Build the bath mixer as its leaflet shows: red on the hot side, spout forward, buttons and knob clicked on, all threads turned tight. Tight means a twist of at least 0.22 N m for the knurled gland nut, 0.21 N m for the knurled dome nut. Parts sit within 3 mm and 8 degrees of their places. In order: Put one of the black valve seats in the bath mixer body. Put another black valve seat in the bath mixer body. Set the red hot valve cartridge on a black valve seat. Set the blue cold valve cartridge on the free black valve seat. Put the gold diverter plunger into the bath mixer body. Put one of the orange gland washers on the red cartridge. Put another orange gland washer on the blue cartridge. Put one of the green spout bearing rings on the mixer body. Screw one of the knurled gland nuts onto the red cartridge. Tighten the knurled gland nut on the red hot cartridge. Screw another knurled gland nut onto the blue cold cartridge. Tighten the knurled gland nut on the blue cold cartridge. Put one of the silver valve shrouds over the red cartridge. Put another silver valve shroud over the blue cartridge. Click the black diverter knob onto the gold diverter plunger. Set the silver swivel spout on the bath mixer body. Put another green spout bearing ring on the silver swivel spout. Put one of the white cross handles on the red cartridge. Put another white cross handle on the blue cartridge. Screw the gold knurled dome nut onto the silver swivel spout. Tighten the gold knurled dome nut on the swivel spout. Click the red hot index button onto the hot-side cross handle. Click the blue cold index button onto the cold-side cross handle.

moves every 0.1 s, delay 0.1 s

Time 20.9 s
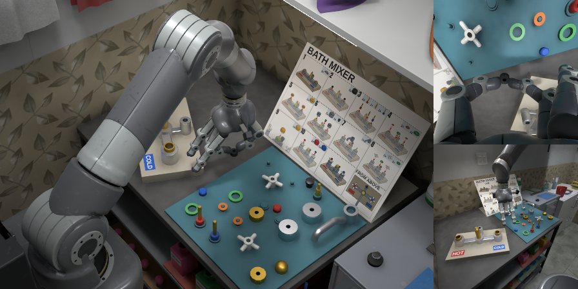C545 R508811562500600501405501468012t500479658i530611668m500514660r470605671e485674492

R445486508i500496502r500497501
R446491508499501500500e470487508
R450495507i500497502
R458501507i500495502
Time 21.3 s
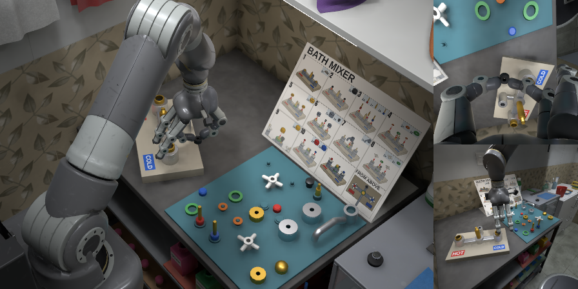C545 R484804565500600500405500469012t500479658i530607671m500514660r470600674e473667494

R468507505
R479509503500501501500
R489509501i500498501
R496506500
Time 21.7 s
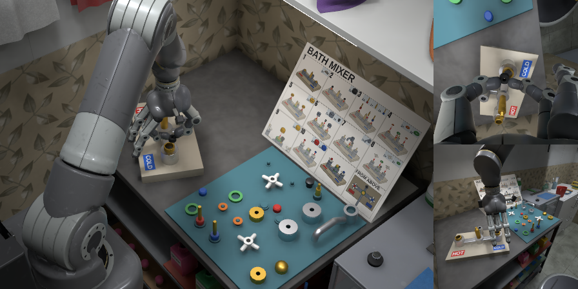C545 R469806568500600500405500470012t500479658i530601673m500514660r470600673e466667498

R499503500
hold
hold
hold
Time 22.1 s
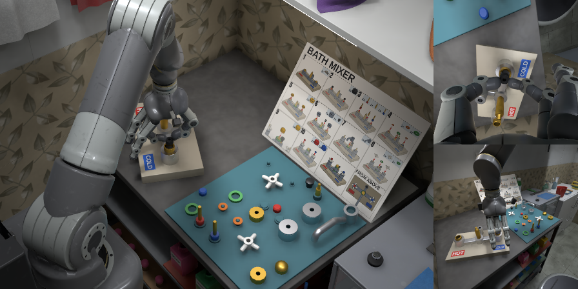C545 R468808568500600500405499470012t500479658i530600674m500514660r470600673e466668499

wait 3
R500501500
R500503500
R500504500
R499504500
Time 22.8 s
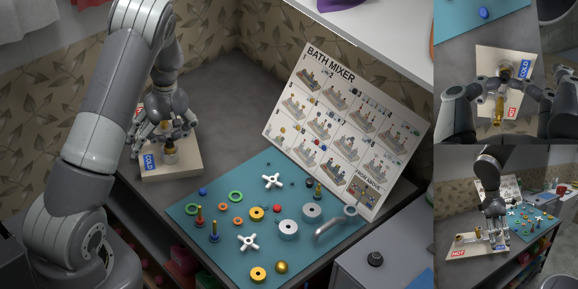C545 R467809568500600500405499470012t500479658i530600674m500514660r470600673e466668500

R499504500
R500505500
R501505500
R501504500
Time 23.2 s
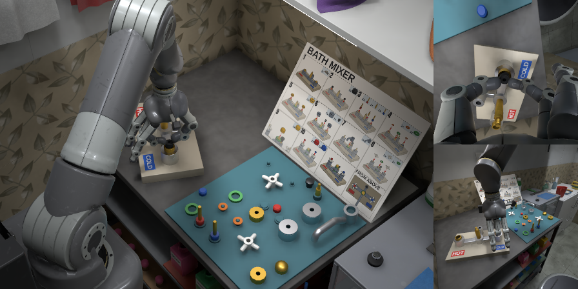C545 R467811568499600500405499470012t500479658i530600674m500514660r470600673e466669501

R500504500
R500505499
R500505499
hold
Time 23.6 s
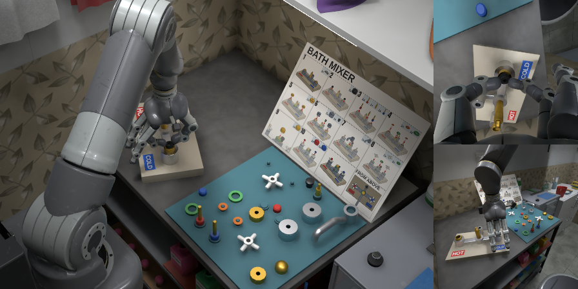C545 R467812568500600500405500470013t500479657i530600674m500515661r470600673e466670501

hold
hold
R501494500
R501488500
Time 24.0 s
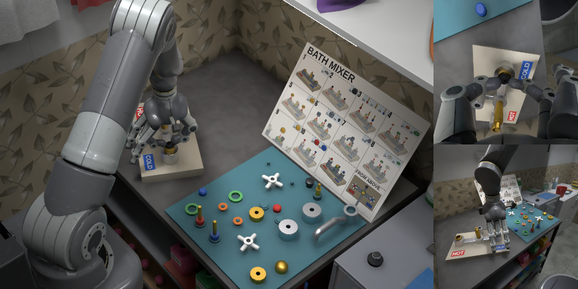C545 R467812568500600500405500470013t500479658i530600674m500515661r470600673e466670502

R503490501
R505496502
R506500503
R506502502t500503499m500494497
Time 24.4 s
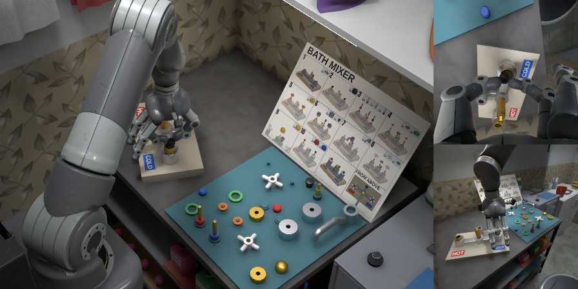C545 R469809569500600500404499470012t500479658i530600674m500515661r470600673e467669500

R504501501
hold
hold
hold
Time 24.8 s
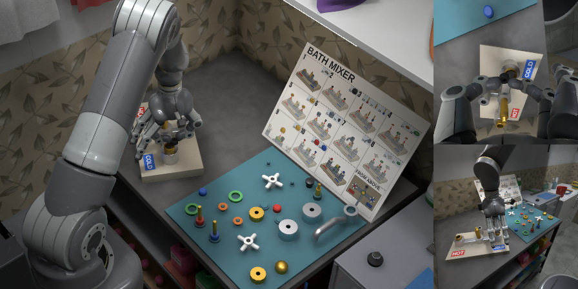C545 R470810569500600500405499470012t500479658i530600674m500514660r470600673e468670500

R499501499
R499503499
R499505500
R500506500
R500504500
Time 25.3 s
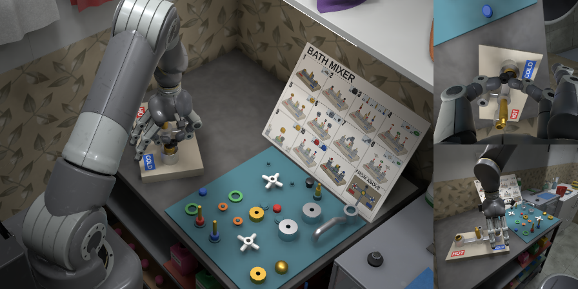C545 R470811569500600500405499470012t500479658i530600674m500514660r470600673e468670501

R500500500
hold
hold
R500500499
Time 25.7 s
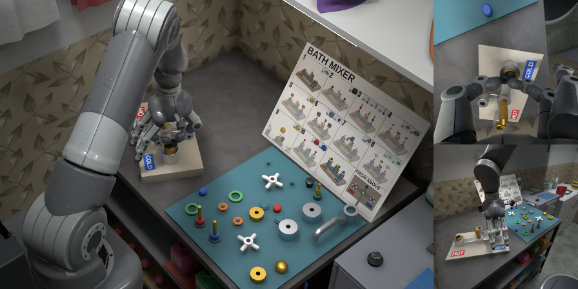C545 R470811569500600500405500470012t500479658i530600674m500514660r470600673e468671501

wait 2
R500497500
R499494499
R496492499
R494493498
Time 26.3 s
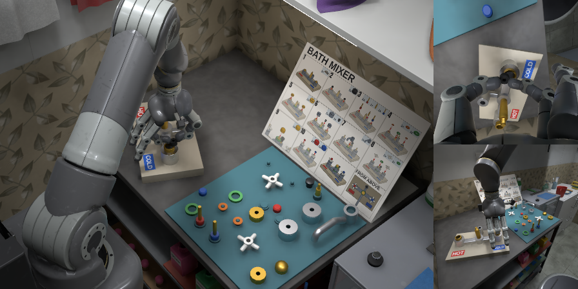C545 R470810569500600500405499470012t500479658i530600674m500514660r470600673e467670500

R493495498
R494497498
hold
hold
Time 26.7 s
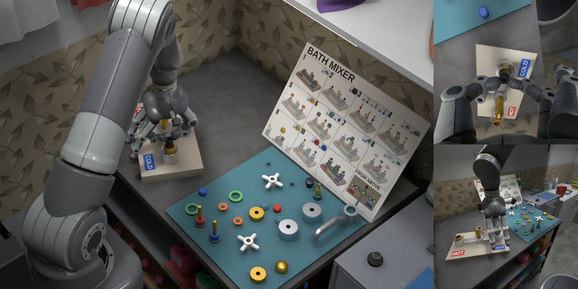C545 R467808568500600500405500470012t500479658i530600674m500514660r470600673e466668499

hold
hold
R500500500
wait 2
R500501500
R500503500
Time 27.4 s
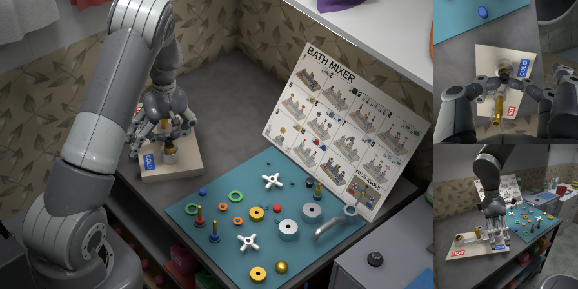C545 R467808568500600500405499470012t500479658i530600674m500514660r470600673e466668499

R501504500
R501505499
R500505499
R500504500
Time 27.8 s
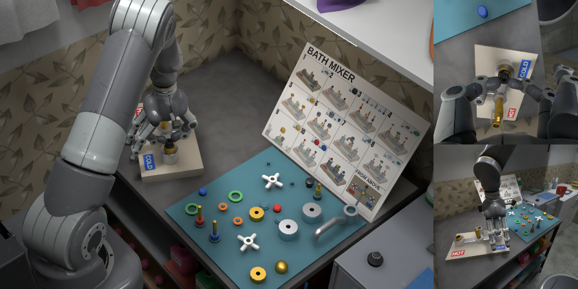C545 R467810568499600500405499470012t500479658i530600674m500514660r470600673e466669500

R500504500
R500504500
R500505500
R500505500
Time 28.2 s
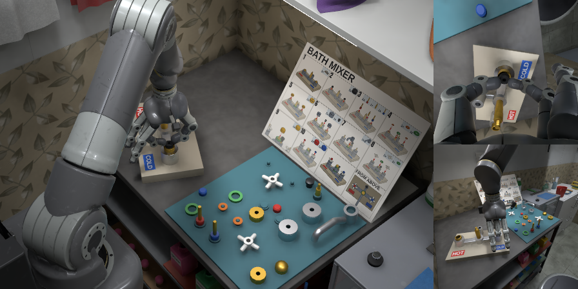C545 R467812568500600500405499470012t500479658i530600674m500514660r470600673e466670501

hold
R500501500
hold
hold
hold
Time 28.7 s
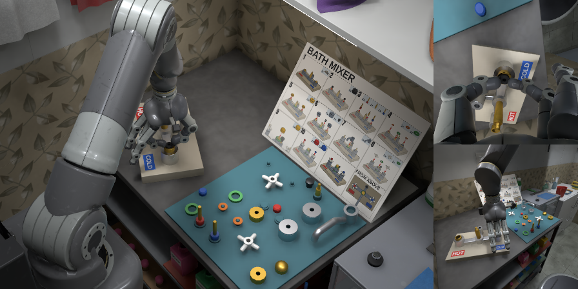C545 R467813568500600500405499470012t500479658i530600674m500514660r470600673e467671502

Rt500502499m500498499
Rt500500499m500499500
Rt500498500m500502500
Rt500497500m500503500
Rt500494500i500504498m500508500r500504498
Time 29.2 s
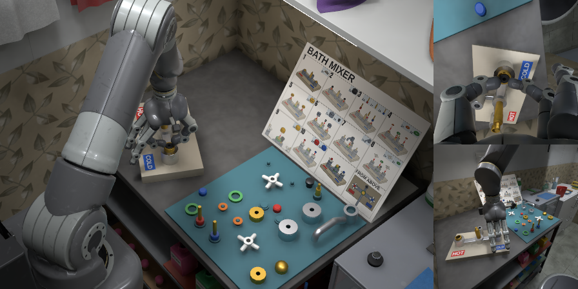C545 R467813568500600500405499470015t500477658i530600674m500515660r470600673e467671502

Rt500496500i500514492m500509500r500513492
Ri500516490r500518488
Ri500516489m500503500r500517489
Ri500511491r500512492
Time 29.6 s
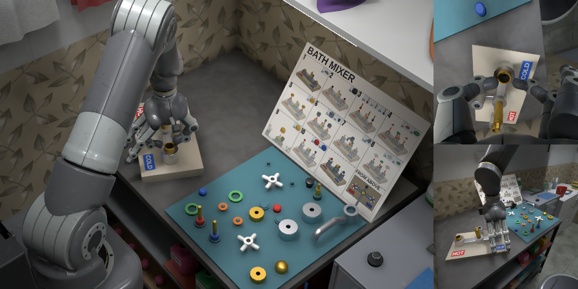C545 R467813568500600500405499470027t500474658i530614665m500524660r470615664e467671502

Ri500508494r500506495
R501497499r500502498
R501491499r500503497
R503488492i500501499
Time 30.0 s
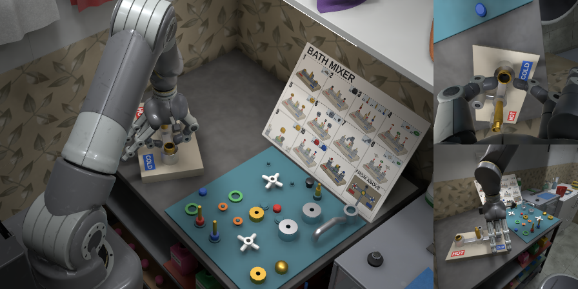C545 R467811568500600500405499470027t500473658i530624657m500524660r470621660e466670501

R508488479
R515491465500501500500
R521495452500502500500
R524499445500502500500
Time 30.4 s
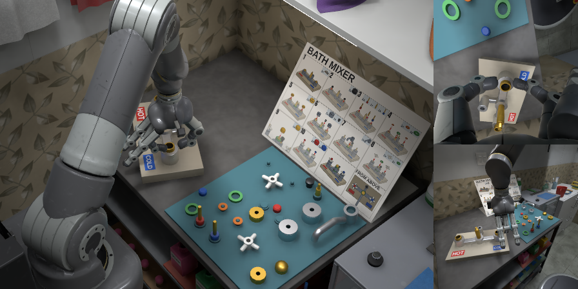C545 R473807553500600500404500472027t500473658i530625657m500524660r470622659e469662491

R525501443500502500500
R524503444500503500500
R523505447499503500500
R520506454499502500500
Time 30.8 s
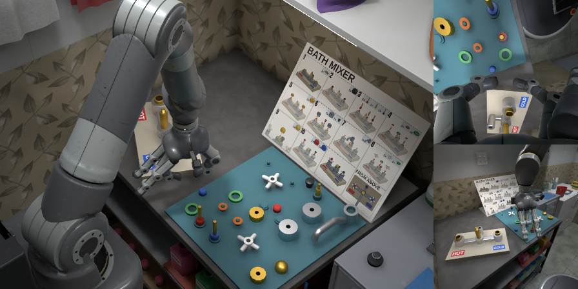C545 R484809529500600501403500475027t500473658i530625657m500524660r470622659e473655478

R516506463
R512506473499501500500
R507506484
R504504493
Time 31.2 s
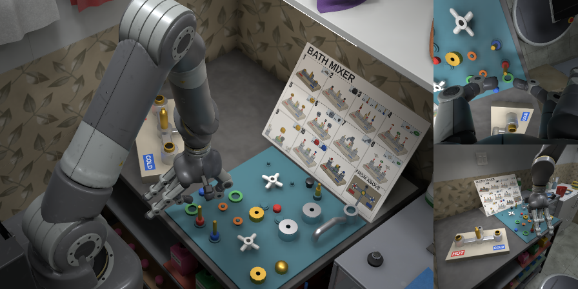C545 R489811517500600500403500477027t500473658i530625657m500524660r470622659e476654474

R501502497
hold
hold
hold
hold
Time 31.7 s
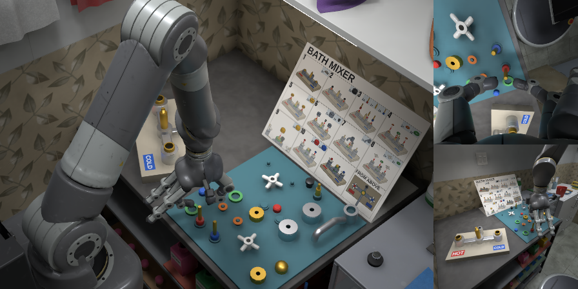C545 R489812515500600500403500477027t500473658i530625657m500524660r470622659e477654474

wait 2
R500504501
R499510502
R498515502
R498517501
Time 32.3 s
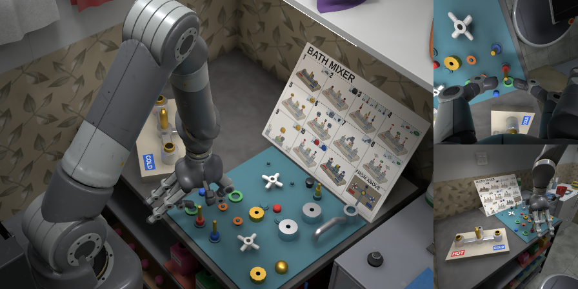C545 R489815516500600500403500477027t500473658i530625657m500524660r470622659e478657477

R499514501
R500509500
hold
hold
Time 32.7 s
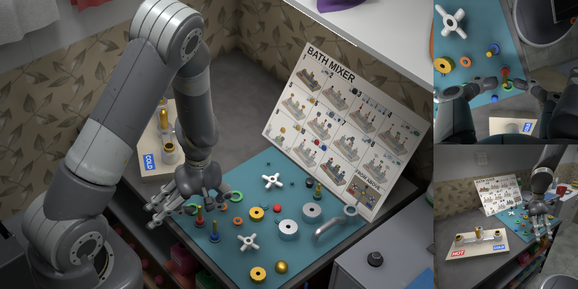C545 R489820516500600500403500477027t500473658i530625657m500524660r470622659e479659480

R500500500
hold
Rt500505500m500496500r500502498
Rm500495500
Rt500505500m500495500
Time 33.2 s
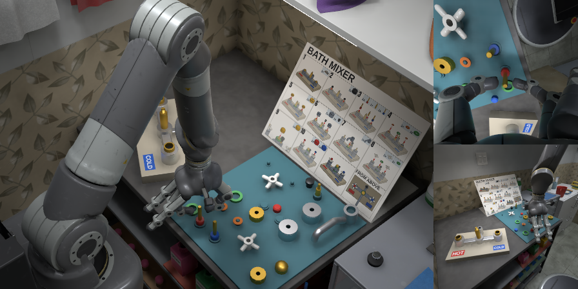C545 R489820516500600500403500477024t500475658i530625657m500522660r470622660e479660480

Rt500504500m500495500r500503497
Rt500503500m500495500
Rt500503500m500495500
Rt500504500m500495500
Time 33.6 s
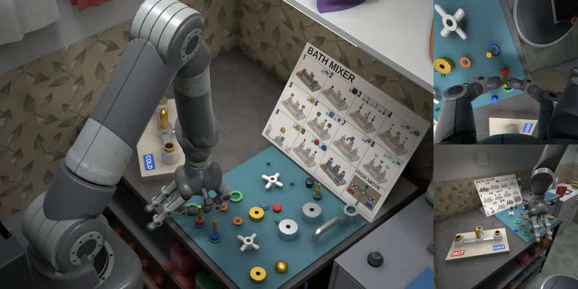C545 R489820516500600500403500477012t500480658i530625657m500515660r470621661e479660480

Rt500504500m500495500
Rt500504500m500495500
Rt500500499m500498499
Rt500502498i500496503m500496497r500502498
Rt500503497i500493506m500493495r500497502
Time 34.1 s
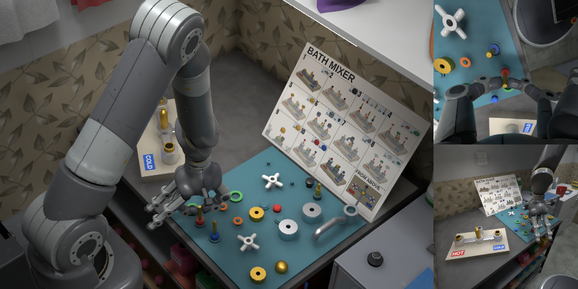C545 R489820516500600500403500477007t500482659i530625657m500512661r470621661e479660480

R500499500t500504497i500493506r500494505
R499494501t500505497i500492506m500492496r500493505e494495498
R499487503t500505498i500492506r500495503
R495481514i500492506r500496503
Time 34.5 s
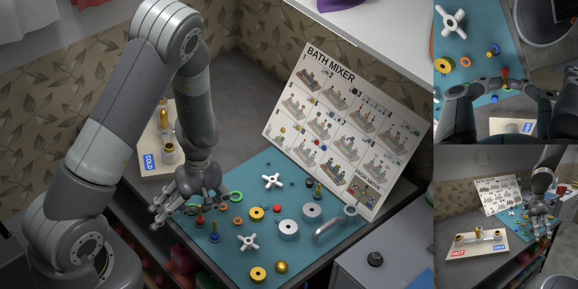C545 R489819517500600500403500477005t500483657i530615665m500511659r470612668e477658479

R491478528i500492505r500493504
R487476541i500492505
R484474551500500500500i500492505r500497502
R483474555i500492505r500495502
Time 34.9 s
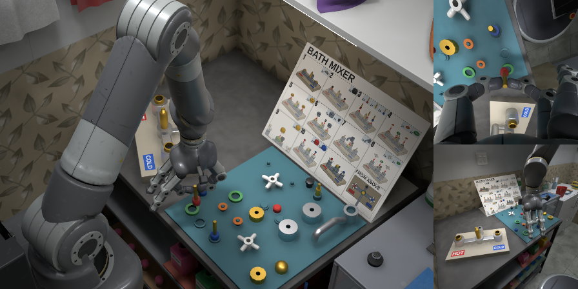C545 R485810528500600500403500477005t500483658i530606670m500511660r470605672e473655479

R483475556
R482477557
R482478557t500504498i500499500r500495502
R481480557
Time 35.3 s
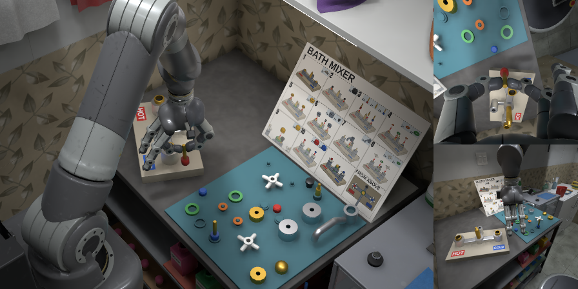C545 R478799553500600500403500477005t500483658i530599675m500511660r470600674e468657486

R481481558501501500500
R482484559i500498501r500498501
R482486559
R482490559
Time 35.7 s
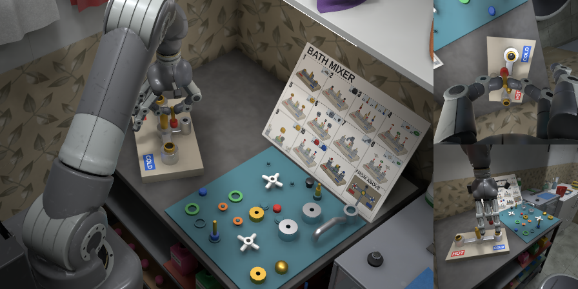C545 R469790579500600500402500478005t500483658i530598675m500511660r470596676e465665497

R481494559
R482502555
R485509550501500500500
R489517538
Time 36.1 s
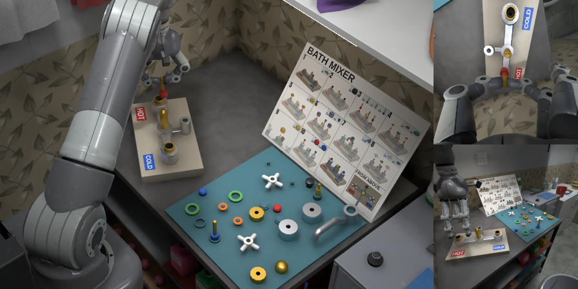C545 R461788604500600499402500478005t500483658i530596676m500511660r470595676e459682513

R493523525
R497521513
R500515505
R501508501
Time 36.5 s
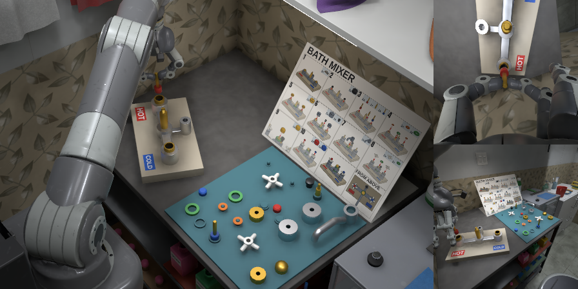C545 R457797617500600499402500478005t500483658i530596676m500511660r470595676e454700523

hold
hold
hold
hold
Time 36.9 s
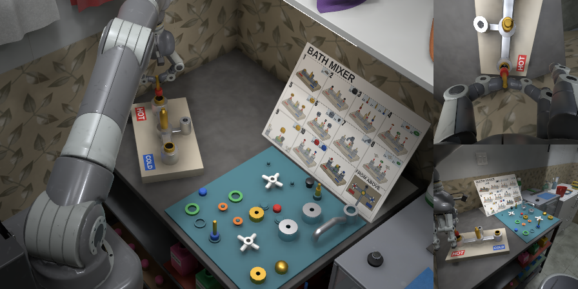C545 R457798617500600500402500478005t500483658i530596676m500511660r470595676e454700523

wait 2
R501500500
R501503500500500501500
R502505499500500502500
R502505499501500503500
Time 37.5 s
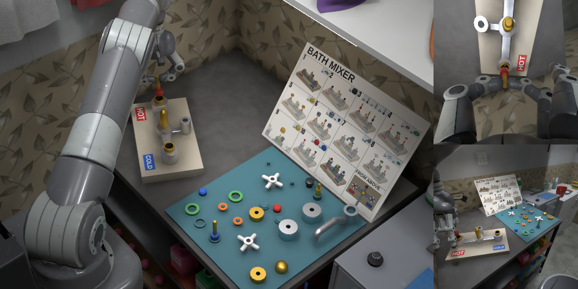C545 R458799617499600500402499478005t500483658i530596676m500511660r470595676e455700523

R501505499
R500505499500500501500
R500505500
R500505500
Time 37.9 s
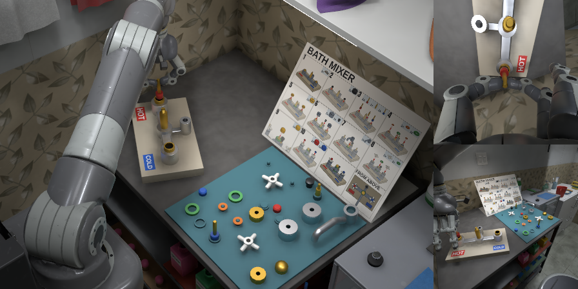C545 R458802617496600501402497478005t500483658i530596676m500511660r470595676e457701523

R501505500
R500505500
R500505500
R500505499
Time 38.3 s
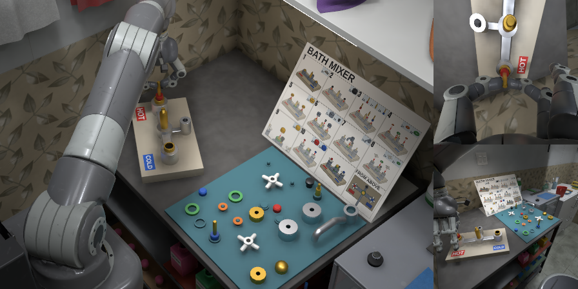C545 R458804617496600501403497478005t500483658i530596676m500511660r470595676e457703523

R500504499
R500502500
hold
hold
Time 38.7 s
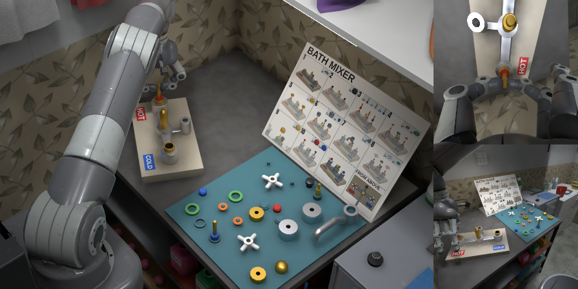C545 R458806617496600501402496478005t500483658i530596676m500511660r470595676e457703523

Rt500503499i500499500m500493497
Rt500501500m500497499
Rt500499500i500501500m500501500
Rt500498500i500501500m500502500
Rt500497499m500503499
Rt500496499m500504499
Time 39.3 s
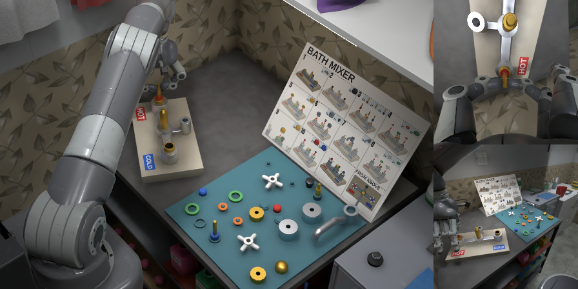C545 R458806617496600501403497478009t500481658i530597676m500513660r470595676e457703523

Rt500495500i500511494m500506500r500512494
Rt500498500i500519488r500517491
Ri500520487r500517490
Ri500514490r500516489
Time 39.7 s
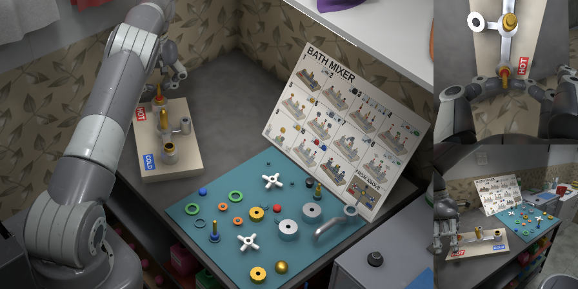C545 R458806617496600501403497478018t500478657i530610668m500519660r470608670e457703523

Ri500510492r500513490
R500494500i500506494r500509492
R500486499i500504496
R502481494500500499500i500503498r500503498
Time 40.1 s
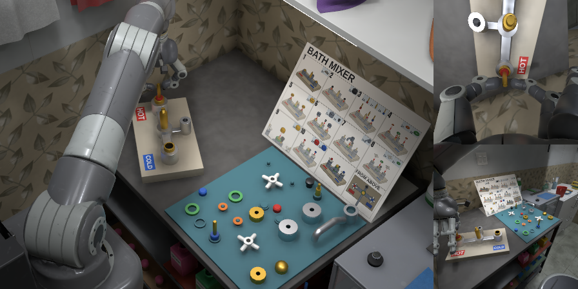C545 R458804617496600501403497478019t500478657i530622659m500520660r470622659e457703523

R505481487499501497500
R510485474499503497500
R514491461500505498500
R519496450500508500500e512454471
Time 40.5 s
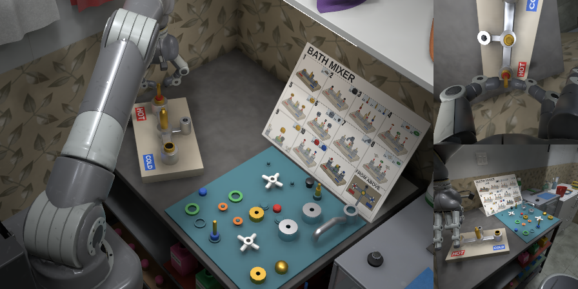C545 R461797608500600500402500481019t500478657i530625657m500520660r470625657e458692518

R521499444499512500500e511458470
R521502442499514500500e511463469
R521505442499514501500e510468470
R522506441499515501500
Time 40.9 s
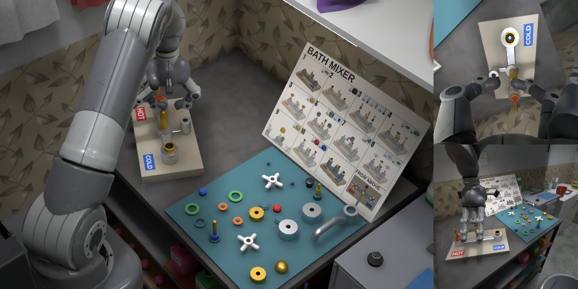C545 R470797584500600501400500499019t500478657i530625657m500520660r470625657e463672505

R522506442499515500500
R521507442499515500500
R521508442499515500500
R522509442499514500500
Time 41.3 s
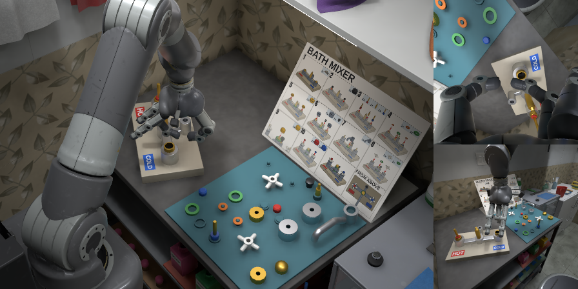C545 R480800558500600501403500523019t500478657i530625657m500520660r470625657e466661492

R521510443499514500500
R521510443499515501500
R521510442499515500500
R521511444499514500500
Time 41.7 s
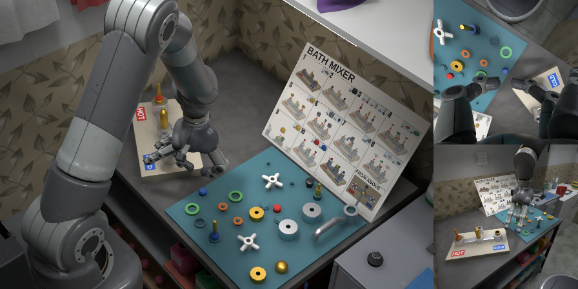C545 R489805532500600501410500544019t500478657i530625657m500520660r470625657e469654481

R519511448499513500500
R517510456500510500500
R513509464500506500500
R509508474499504500500
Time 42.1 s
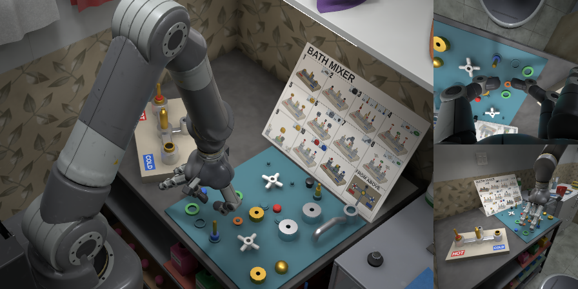C545 R497809510500600501419499559019t500478657i530625657m500520660r470625657e473652473

R506507485
R503504493
R501501497
hold
